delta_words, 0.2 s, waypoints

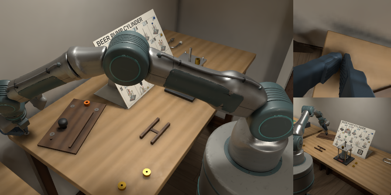R -454 671 656, -23 90 37, 62 -16 77, 3. Base. Camera 695, 0 62 78, 100 0 0

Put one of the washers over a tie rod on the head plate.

R left 3 down 6 away 3 tipaway 0 open 3 B500500500
